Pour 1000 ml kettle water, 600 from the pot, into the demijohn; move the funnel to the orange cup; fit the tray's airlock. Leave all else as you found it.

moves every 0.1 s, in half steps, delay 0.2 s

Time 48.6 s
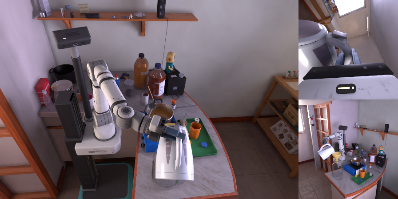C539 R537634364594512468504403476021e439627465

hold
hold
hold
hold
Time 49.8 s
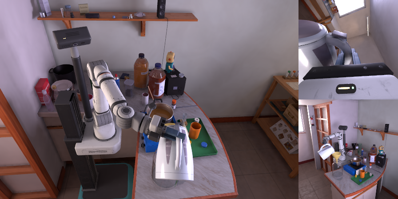C539 R537634364594512468504403476021e439627465

hold
hold
hold
hold
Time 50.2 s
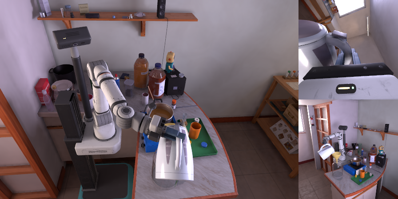C539 R537634364594512468504403476021e439627465

hold
hold
hold
hold
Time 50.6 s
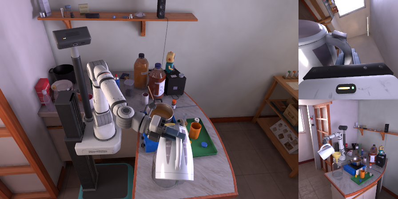C539 R537634364594512468504403476021e439627465

hold
hold
hold
hold
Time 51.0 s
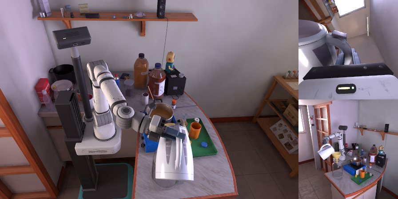C539 R537634364594512468504403476021e439627465

hold
hold
hold
hold
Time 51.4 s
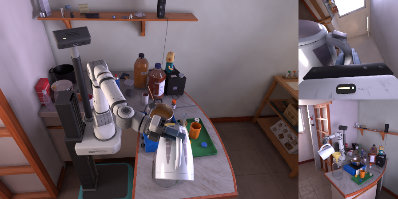C539 R537634364594512468504403476021e439627465

hold
hold
hold
hold
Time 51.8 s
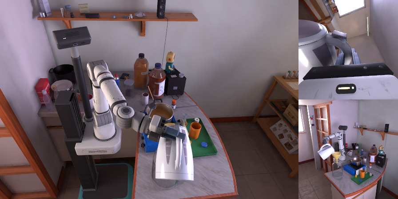C539 R537634364594512468504403476021e439627465

hold
hold
hold
hold
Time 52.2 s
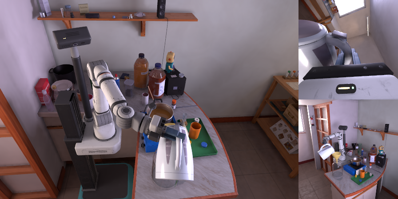C539 R537634364594512468504403476021e439627465

hold
hold
hold
hold
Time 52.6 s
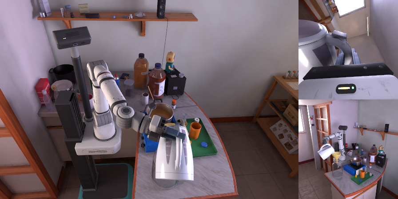C539 R537634364594512468504403476021e439627465

hold
hold
hold
hold
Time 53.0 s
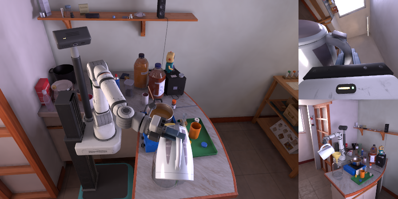C539 R537634364594512468504403476021e439627465

hold
hold
hold
hold
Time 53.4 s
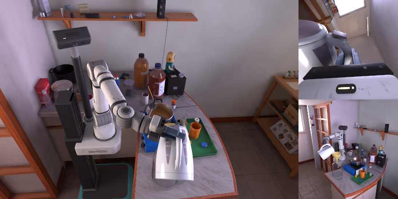C539 R537634364594512468504403476021e439627465

hold
hold
hold
hold
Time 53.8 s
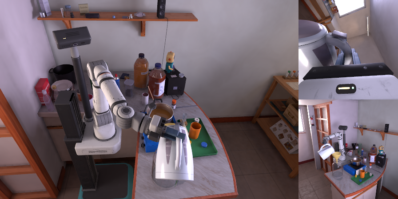C539 R537634364594512468504403476021e439627465

hold
hold
hold
hold
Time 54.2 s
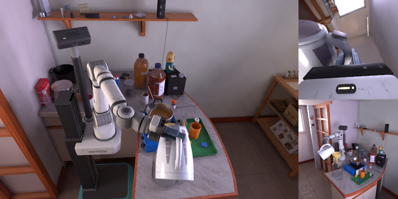C539 R537634364594512468504403476021e439627465

hold
hold
hold
hold
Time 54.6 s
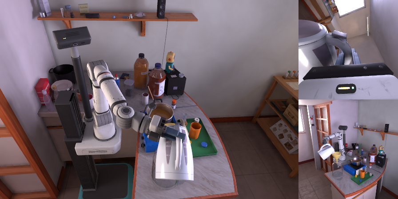C539 R537634364594512468504403476021e439627465

hold
hold
hold
hold
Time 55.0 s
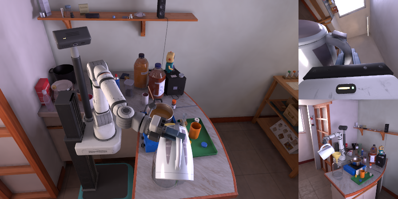C539 R537634364594512468504403476021e439627465

hold
hold
hold
hold
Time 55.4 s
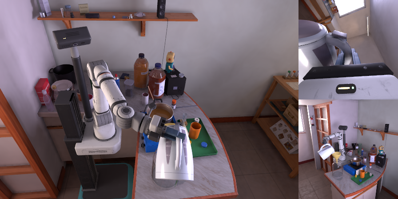C539 R537634364594512468504403476021e439627465

hold
hold
hold
hold
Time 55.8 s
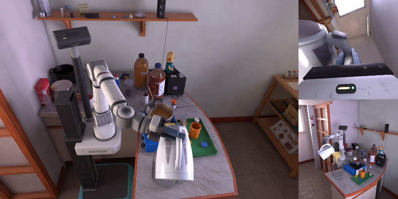C539 R537634364594512468504403476021e439627465

hold
hold
hold
hold
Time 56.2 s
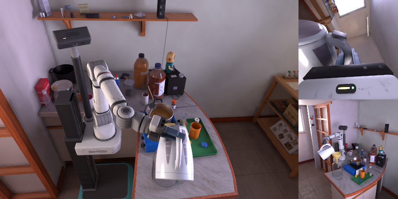C539 R537634364594512468504403476021e439627465

hold
hold
hold
hold
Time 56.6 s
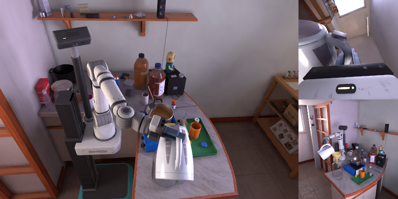C539 R537634364594512468504403476021e439627465

hold
hold
hold
hold
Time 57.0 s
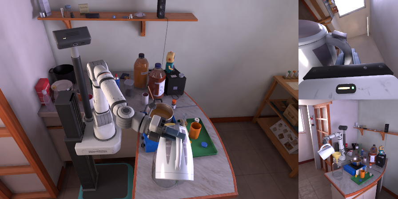C539 R537634364594512468504403476021e439627465

hold
hold
hold
hold
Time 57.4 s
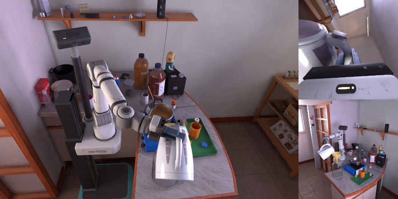C539 R537634364594512468504403476021e439627465

hold
hold
hold
hold
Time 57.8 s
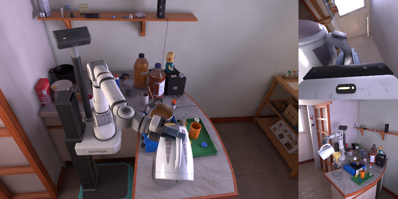C539 R537634364594512468504403476021e439627465

hold
hold
hold
hold
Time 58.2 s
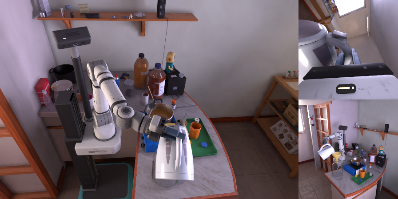C539 R537634364594512468504403476021e439627465

hold
hold
hold
hold
